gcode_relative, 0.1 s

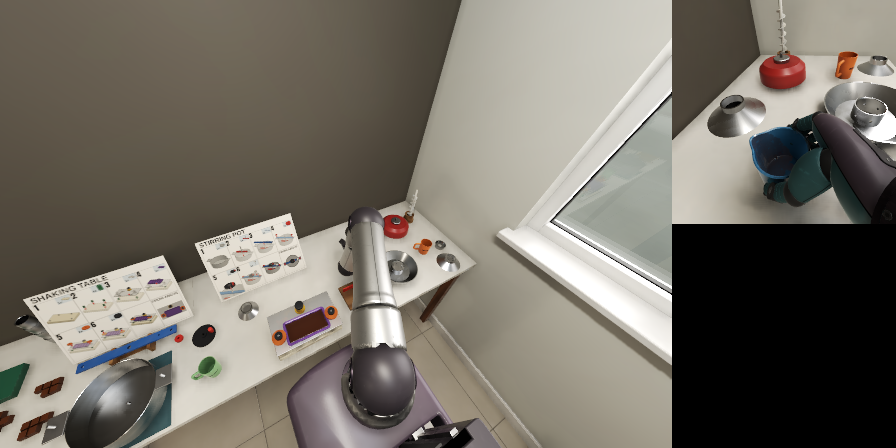R 603 -290 60, 64 -4 -76, -6 -100 0, 68, tips 16 10 125, 21 95 127, 4 91 126, -13 88 121, -28 91 108. Base. Camera 15 115 990, 63 -32 -71, -46 -89 0

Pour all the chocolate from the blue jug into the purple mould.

G91 G1 X0.0 Y0.0 Z0.0 A0.0 B0.0 C0.0 S53.5
M100 (thumb) -0.1 -12.5 3.0
M100 (index) 0.1 2.7 -0.5
M100 (middle) -0.2 6.7 0.9
M100 (little) 0.0 -0.5 1.0
